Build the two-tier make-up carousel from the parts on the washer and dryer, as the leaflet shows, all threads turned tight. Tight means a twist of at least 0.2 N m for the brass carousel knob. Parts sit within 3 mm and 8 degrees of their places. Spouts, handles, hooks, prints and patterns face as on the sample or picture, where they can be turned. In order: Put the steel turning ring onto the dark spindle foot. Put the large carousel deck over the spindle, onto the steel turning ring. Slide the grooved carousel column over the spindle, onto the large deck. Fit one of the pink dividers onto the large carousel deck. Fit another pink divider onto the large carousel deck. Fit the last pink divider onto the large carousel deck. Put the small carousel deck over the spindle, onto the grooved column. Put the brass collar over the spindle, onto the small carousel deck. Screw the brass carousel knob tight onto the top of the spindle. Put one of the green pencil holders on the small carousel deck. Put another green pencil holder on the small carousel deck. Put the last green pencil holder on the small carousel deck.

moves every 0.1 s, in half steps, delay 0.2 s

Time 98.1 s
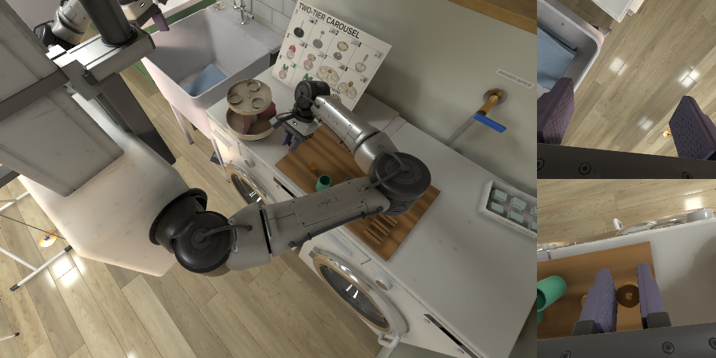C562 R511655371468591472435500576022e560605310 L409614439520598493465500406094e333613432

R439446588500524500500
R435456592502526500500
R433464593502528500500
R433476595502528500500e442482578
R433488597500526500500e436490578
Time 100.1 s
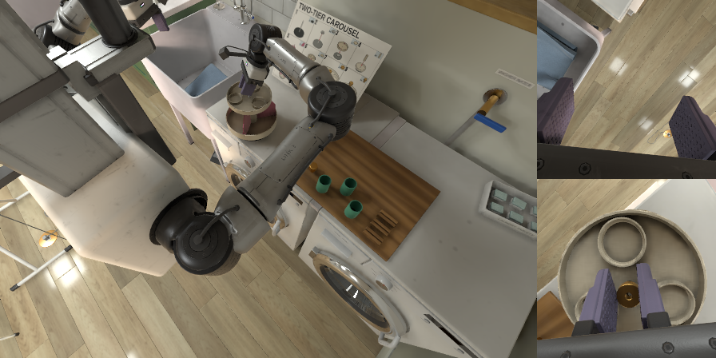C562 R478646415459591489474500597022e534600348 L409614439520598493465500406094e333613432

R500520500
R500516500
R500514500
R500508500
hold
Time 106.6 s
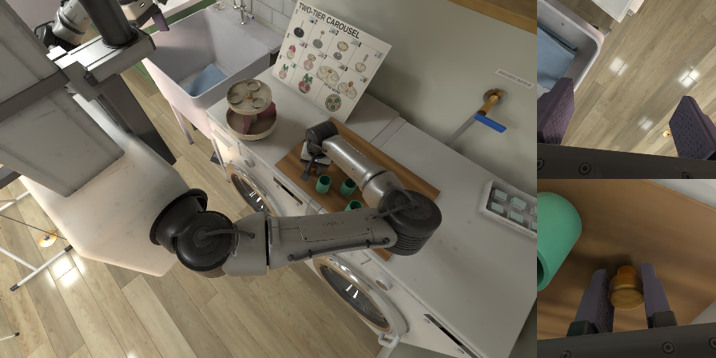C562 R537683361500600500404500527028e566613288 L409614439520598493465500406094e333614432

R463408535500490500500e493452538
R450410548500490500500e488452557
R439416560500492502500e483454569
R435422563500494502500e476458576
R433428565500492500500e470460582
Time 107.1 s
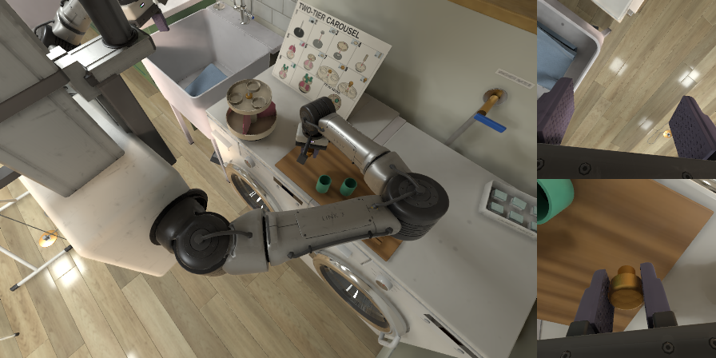C562 R529663369501600500402501520028e563602299 L409614439520598493465500406094e333613432

R431434569500492500500e464462586
R426440573500492500500
R424446573500492500500
R422452575502492500500
R420460576502492500500
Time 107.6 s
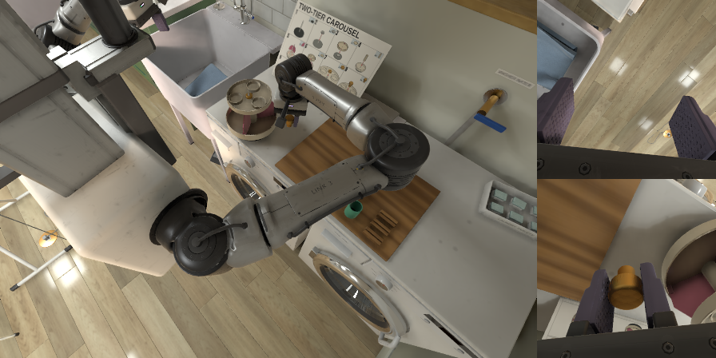C562 R511646387500600500401500513028e554593321 L409614439520598493465500406094e333613432

R418472580500492500500
R418484580500490500500e428488583
R422496577502492500500
R431504567502494500500
R450510548500494500500
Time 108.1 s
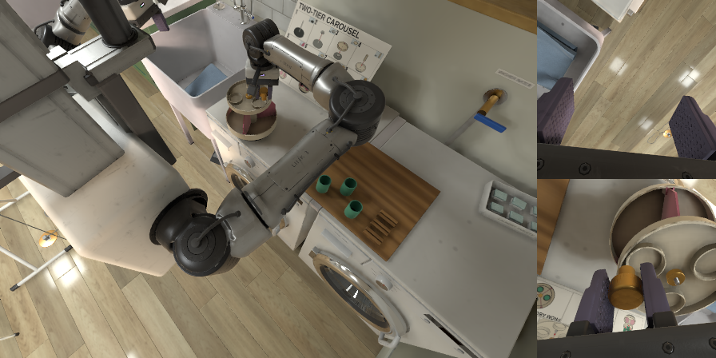C562 R490638407500600500400500506028e536590343 L409614439520598493465500406094e333613432

R470512530500494500500
R489508513
hold
hold
hold
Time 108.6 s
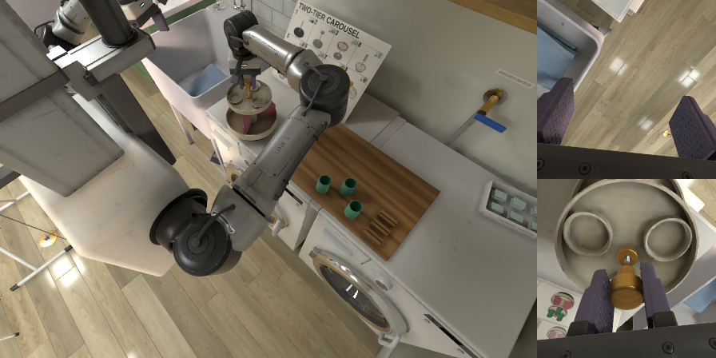C562 R481640416500600500400500502028e529591350 L409614439520598493465500406094e333613432

hold
R500510500
R500520500
R500522500
R500518500
R500514500
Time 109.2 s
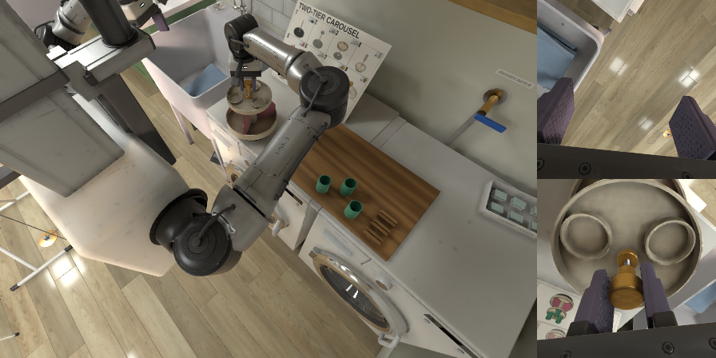C562 R481643416500600500400500502028e529593350 L409614439520598493465500406094e333613432

R500514500
hold
R500504500
hold
hold
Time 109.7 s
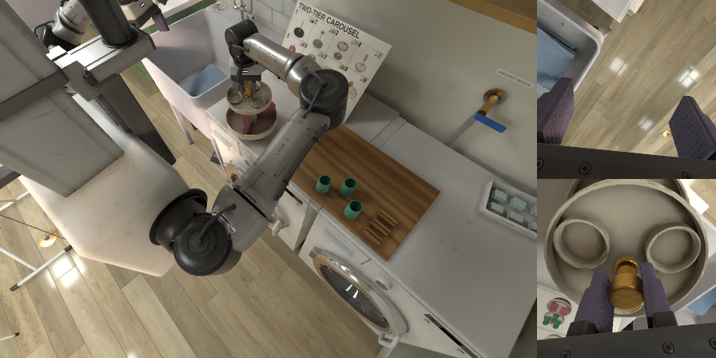C562 R481645416500600500400500502028e529594350 L409614439520598493465500406094e333613432

R500502500502544498500
R500502500502588498500
R500502500502612500500e496482500
R500502500500614500500
R500502500500614500500
R500502502502614500500
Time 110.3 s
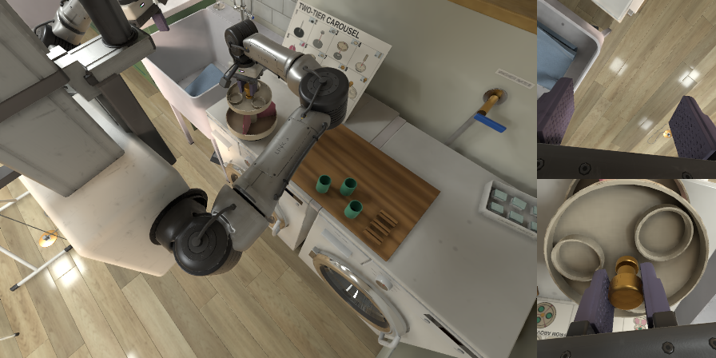C562 R481645416500600500418500557028e528592350 L409614439520598493465500406094e333613432

R500502502502612500500
R500502502502612500500
R500502502502614500500e492478499
R500502502502614500500
R500502502502614500500
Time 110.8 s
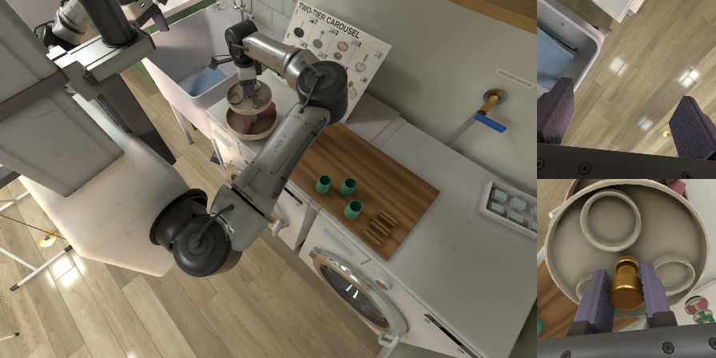C562 R481645416500600500503500600028e527588350 L409614439520598493465500406094e333614432

R500502504502612500500
R500502504502614500500
R500502504502614498500
R502502504502614498500e488474499
R502502504502612498500
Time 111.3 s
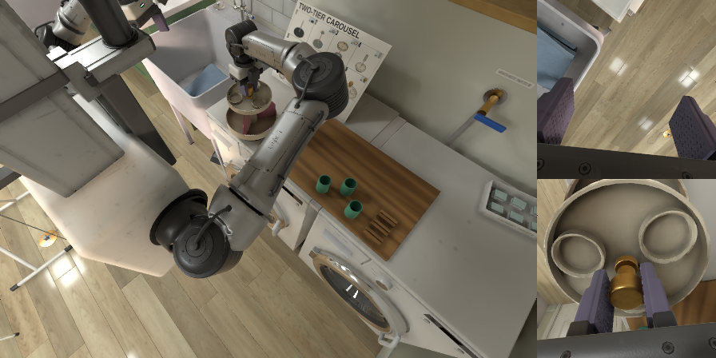C562 R481645416500600500586500551028e525583350 L409614439520598493465500406094e333614432

R502502504502614498500
R502502504502614498500
R502502504502614498500e482470499
R502502502502612498500
R502502502502614498500
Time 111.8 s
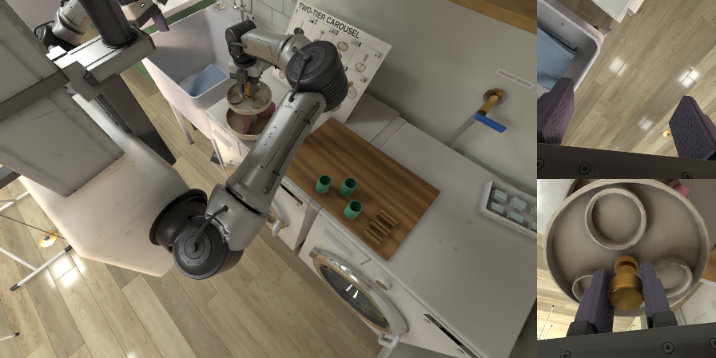C562 R481645416500600500589500455028e522577349 L409614439520598493465500406094e333614432

R502502502502614498500
R502502502500614498500
R502502502500612498500
R502502502502612500500e470466500
R502502500500614500500
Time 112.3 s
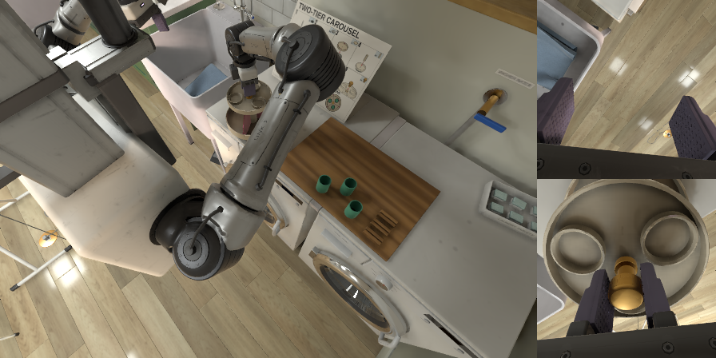C562 R481645416500600500511500401028e517569349 L409614439520598493465500406094e333613432

R502502500500614498500
R502504500500606498510
R502504500500568498500
R502504500500528500500
hold
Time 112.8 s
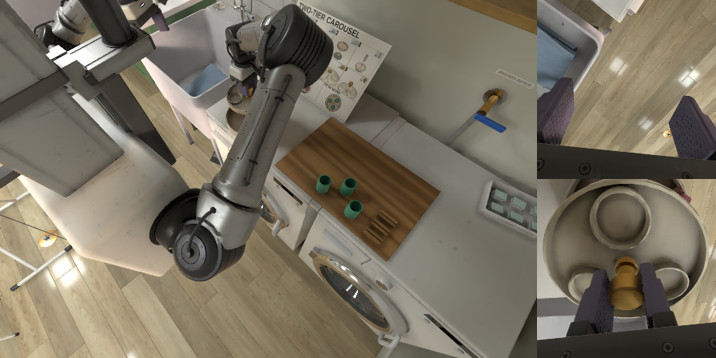C562 R481646416500600500425500434028e509562349 L409614439520598493465500406094e333613432

R500500500
hold
hold
hold
R500500500500454500500
R500498500500406500500
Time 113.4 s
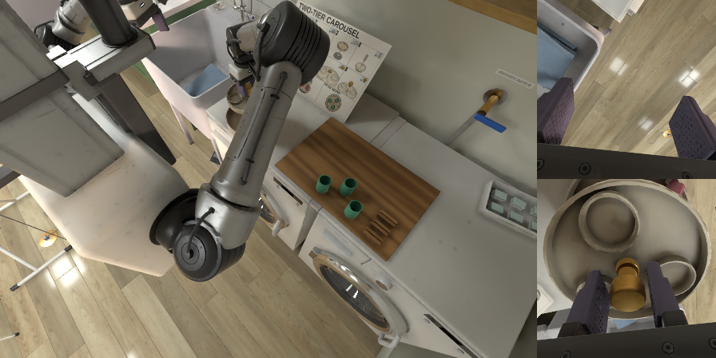C562 R481646416500600500422500438038e509562349 L409614439520598493465500406094e333613432

R502498500500382500500
R500500502500382500500
R500500502500382500500
R500500502500382500500
R500500500500382498500
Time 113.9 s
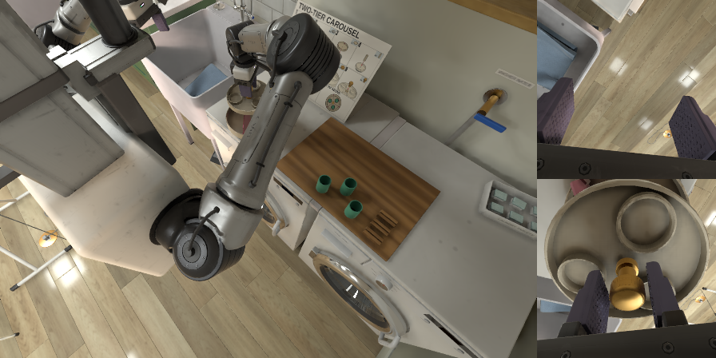C562 R481646416500600500493500400038e517570349 L409614439520598493465500406094e333613432

R500502500500382498500
R498500500500382500500
R500500500498382500500
R500500500500382500500e514524501
R498502500500380500500
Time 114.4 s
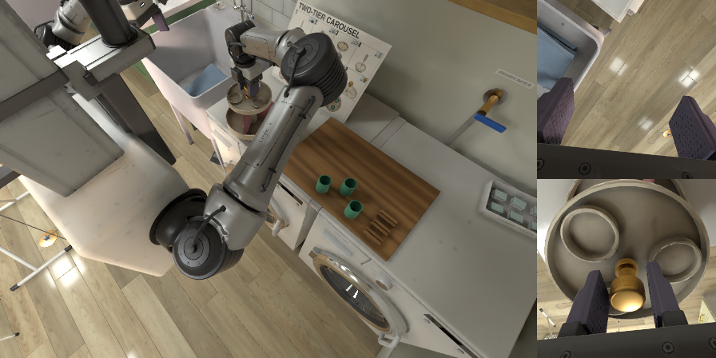C562 R481646417501600500583500444038e523578350 L409614439520598493465500406094e333613432

R498500500500380500500
R500500500498382500500
R500500500498382500500
R500500500500382500500
R500500500500380500500e506514500
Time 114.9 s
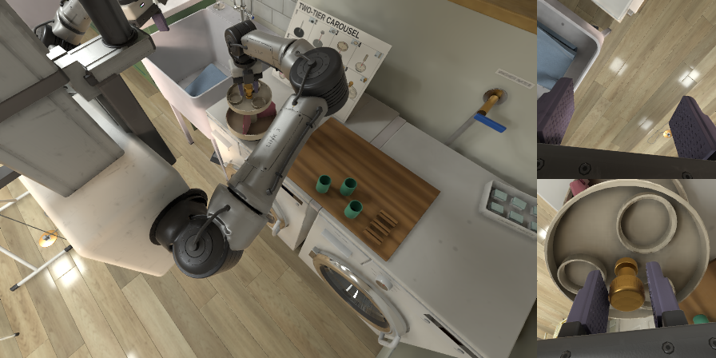C562 R481646417500600500590500544038e526584350 L409614439520598493465500406094e333613432

R500502500500382500500
R498500500500382498500
R500500498500382500500
R500500498498380500500
R500500500498382500500
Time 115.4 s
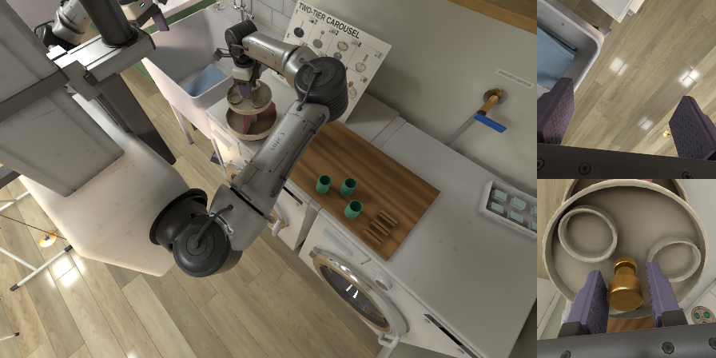C562 R481646416501600501507499600038e528589350 L409614439520598493465500406094e333613432

R500500500500382500500
R500500500500382500500
R502500500500382498500e502508500
R500502500500380498486
R500500500500380500500
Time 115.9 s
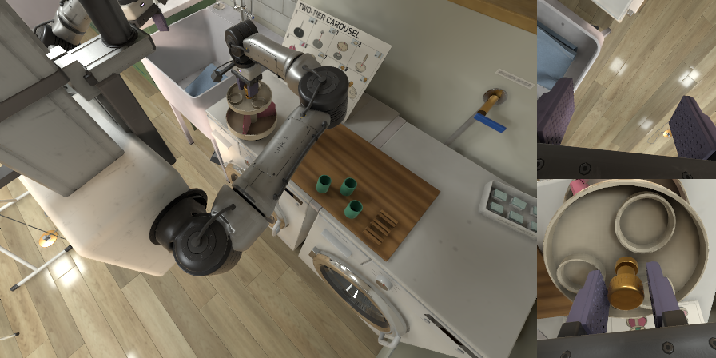C562 R481646416500600500417500556038e529593350 L409614439520598493465500406094e333613432

R500500500498390500500
R502500500498428500500
hold
hold
R502500500500500500500
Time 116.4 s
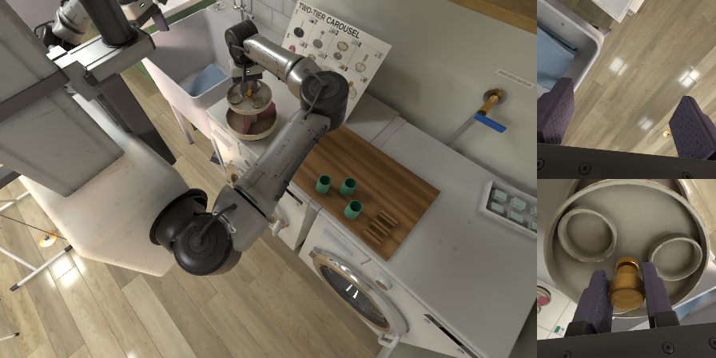C562 R481646416500600500403500475029e529596350 L409614439520598493465500406094e333613432

R502500500500500500494
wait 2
R500500500500546500500
R500500500500594500500
R500500500502618500500e496482500
R500500500502618500500
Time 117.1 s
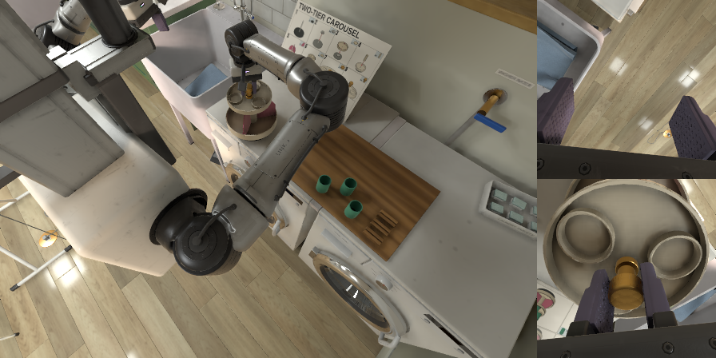C562 R481646416500600500400500505029e529595350 L409614439520598493465500406094e333613432

R500500500502618500500
R500500500500620500500
R498500500502620500500
R498500502502620500500e494480500
R498500502502618500500
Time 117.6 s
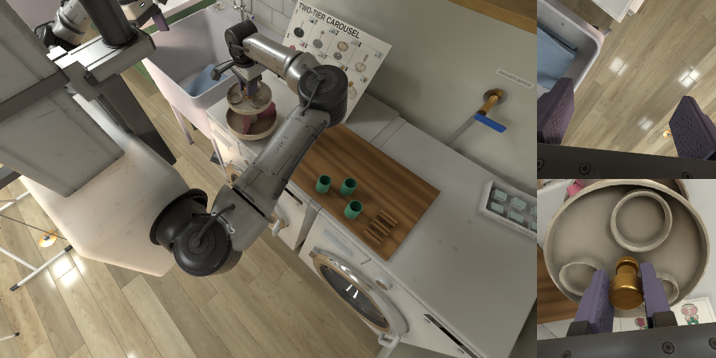C562 R481646416501600500455500589029e528591350 L409614439520598493465500406094e333614432

R498500502502618500500
R500500502502618500500
R500502504502620500500e492478499
R500502504502620500500
R500502504504620500500
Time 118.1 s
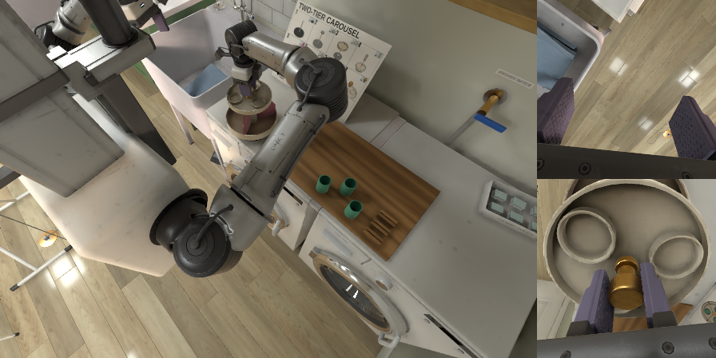C562 R481646416500600499554500584029e527586350 L409614439520598493465500406094e333613432

R500502504504618498500
R500502504502618498500
R502502504502620498500e486472499
R502502504502620498500
R502502504502620498500
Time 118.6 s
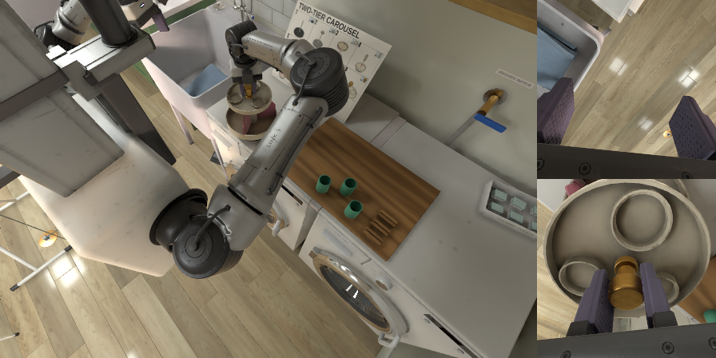C562 R481646416500600500600500495029e524581350 L409614439520598493465500406094e333613432

R502502504502618498500
R502502504502618498500
R504502502502618498500e478468498
R504502502500620498500
R504502502500620498500
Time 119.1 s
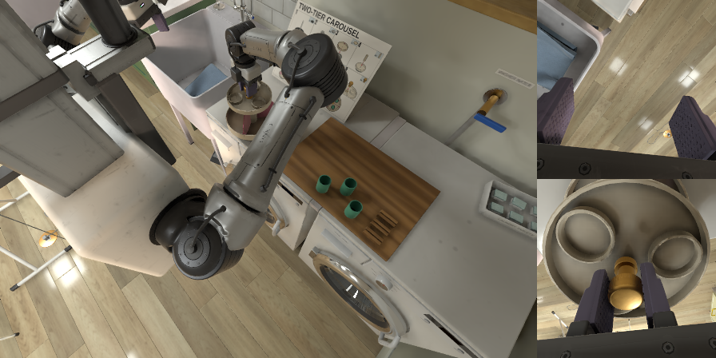C562 R481646416500600500546500411029e520574349 L409614439520598493465500406094e333613432

R502502502502620498500
R502502502500618500500
R502502500500618500500
R502502500502612498510
R502502500500572498500
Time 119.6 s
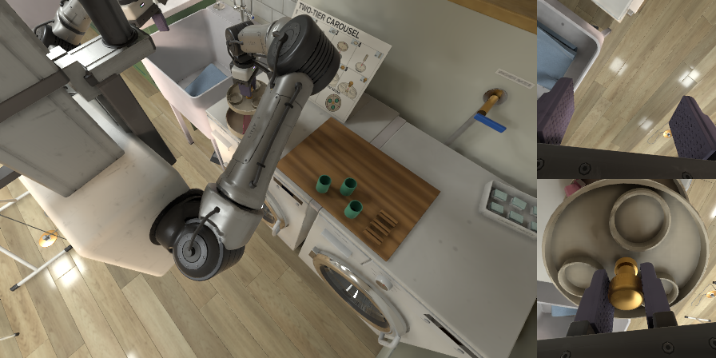C562 R481646416500600500445500416029e514566349 L409614439520598493465500406094e333614432

R502502500500530500500
hold
hold
hold
R500498500500452498500
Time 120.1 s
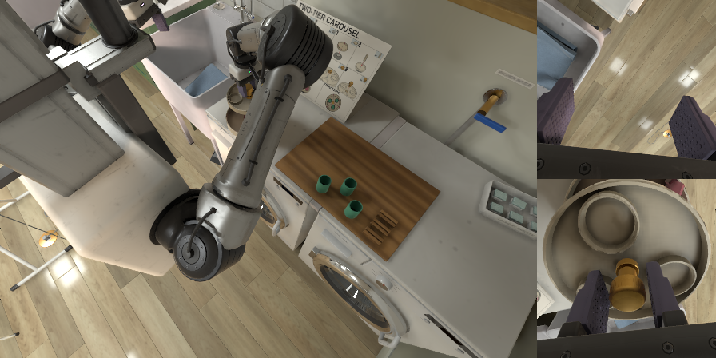C562 R481646416500600500421500438039e511564349 L409614439520598493465500406094e333614432

R500498500500406498500
R500500500500382500500
R500500502500382500500
R500500502498382500500
R500500500498382500500e520526501
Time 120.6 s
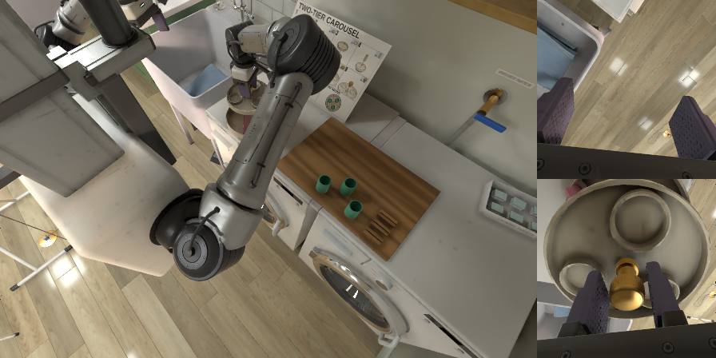C562 R481646416501600501483501402039e517569349 L409614439520598493465500406094e333614432

R500500500500380500500
R500500500500382500500
R500502500500382500500
R500500500500382500500
R500500500500380500500
